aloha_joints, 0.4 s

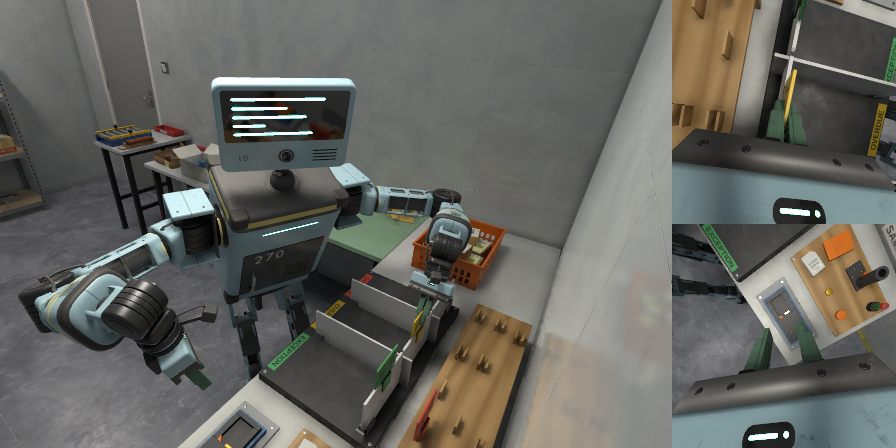R joints 110 66 -63 102 -70 100 -53, 465 -332 291, -2 34 -94, 100 7 0, 34. L joints 107 66 -81 117 -84 65 -17, 479 231 187, 19 -45 -87, -92 -40 1, 3. Torso joints 419. Base. Camera 992 -377 885, -74 47 -48, 51 86 4
[1.870, 1.149, -1.412, 2.043, -1.461, 1.134, -0.297, 0.03, 1.918, 1.151, -1.102, 1.774, -1.229, 1.752, -0.930, 0.31, 0.419, 0.000, 0.000, 0.000]

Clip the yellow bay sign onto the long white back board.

[1.867, 1.150, -1.414, 2.045, -1.465, 1.130, -0.297, 0.28, 1.919, 1.151, -1.102, 1.774, -1.229, 1.753, -0.930, 0.31, 0.419, 0.000, 0.000, 0.000]
